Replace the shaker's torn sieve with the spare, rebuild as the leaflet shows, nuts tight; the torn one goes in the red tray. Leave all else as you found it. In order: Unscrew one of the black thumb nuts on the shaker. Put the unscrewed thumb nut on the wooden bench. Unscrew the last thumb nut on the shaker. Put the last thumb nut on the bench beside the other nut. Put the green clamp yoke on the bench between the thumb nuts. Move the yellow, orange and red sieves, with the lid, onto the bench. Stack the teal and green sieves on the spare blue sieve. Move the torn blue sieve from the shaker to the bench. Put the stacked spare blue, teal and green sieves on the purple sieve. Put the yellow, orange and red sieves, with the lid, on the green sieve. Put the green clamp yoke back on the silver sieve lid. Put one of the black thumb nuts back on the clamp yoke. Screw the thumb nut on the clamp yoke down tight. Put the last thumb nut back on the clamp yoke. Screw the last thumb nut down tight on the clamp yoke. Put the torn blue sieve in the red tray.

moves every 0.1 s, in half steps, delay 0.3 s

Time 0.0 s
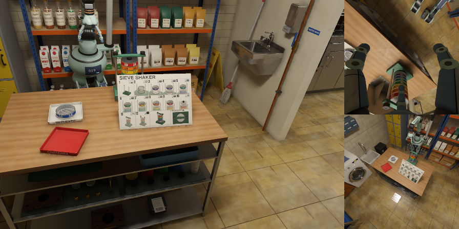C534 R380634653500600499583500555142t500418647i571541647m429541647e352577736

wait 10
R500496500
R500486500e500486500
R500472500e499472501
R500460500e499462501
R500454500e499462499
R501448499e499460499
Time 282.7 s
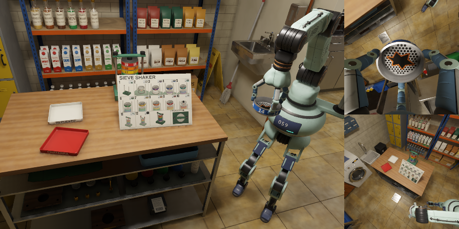C534 R605616453500600500578500437099t500441647i549528647m451527647e663552518

B520528492
B519527492
Rt499518499 B519525492
B518524493
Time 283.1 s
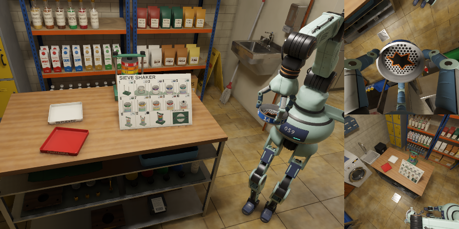C534 R606616440500600500576500435099t500441647i549528647m451527647e666552503

B517523493
B516523493
B515521494
B514520494
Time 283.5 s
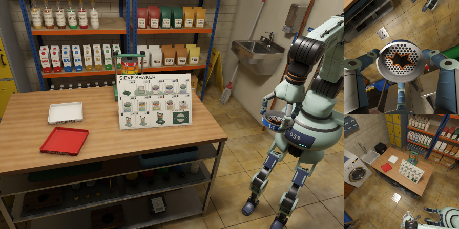C534 R606616429500600500575500434099t500441647i549528647m451527647e669552491

B513519494
B513518495
B512516495
B511515495
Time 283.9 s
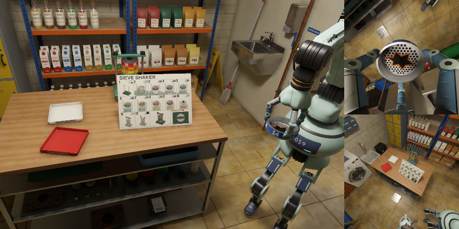C534 R607616420500600500573500432099t500441647i549528647m451527647e670552480

B509513496
B509512497
B508511497
B507510497
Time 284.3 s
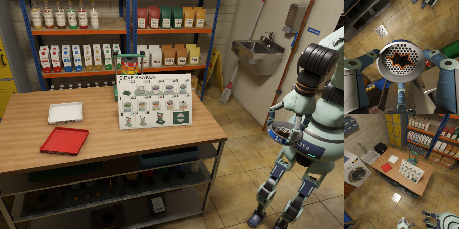C534 R607616413500600500572500431099t500441647i549528647m451527647e671552472

B506508497
B505507498
B504505499
B503504499
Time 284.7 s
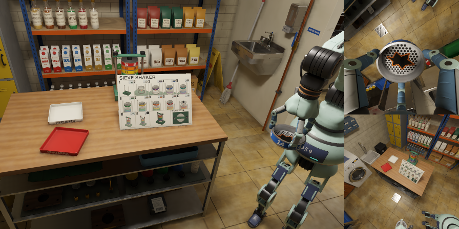C534 R607616408500600500572500430099t500441647i549528647m451527647e672552466

hold
B500501499
B502501498
B506502496
